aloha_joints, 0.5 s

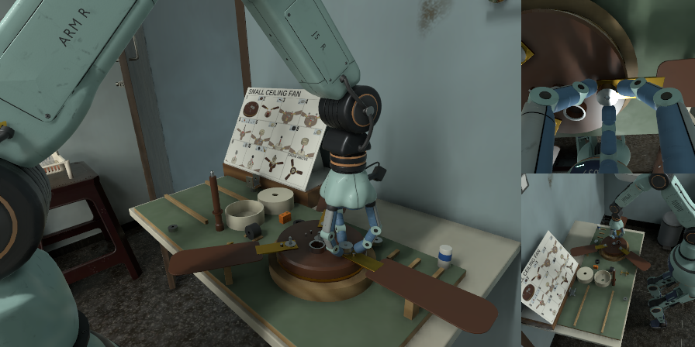R joints 22 27 109 6 36 109, 411 -180 854, -1 0 -100, -71 -70 1, 28, tips 0 -23 147, 18 10 146, -19 12 146. Torso joints 239. Base. Camera -77 -395 1198, 72 60 -35, 62 -78 -8
[0.390, 0.470, 1.896, 0.101, 0.634, 1.897, 0.20, 0.000, -0.023, 0.147, 0.018, 0.010, 0.146, -0.019, 0.012, 0.146, 0.239, 0.000, 0.000, 0.000]

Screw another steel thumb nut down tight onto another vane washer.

[0.389, 0.440, 1.841, 0.101, 0.720, 1.673, 0.25, 0.000, -0.026, 0.147, 0.022, 0.013, 0.146, -0.022, 0.013, 0.147, 0.239, 0.000, 0.000, 0.000]
